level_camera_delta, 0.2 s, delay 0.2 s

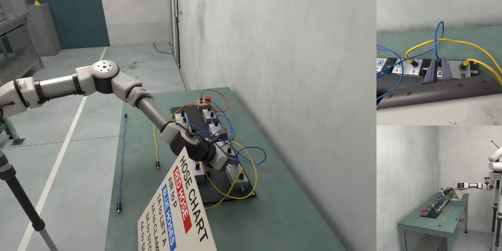R 147 573 651, 76 57 32, 41 -2 -91, 12. Base. Camera 648, -1 55 84, 100 2 0

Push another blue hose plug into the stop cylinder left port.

R500506500500500500488 B500500500
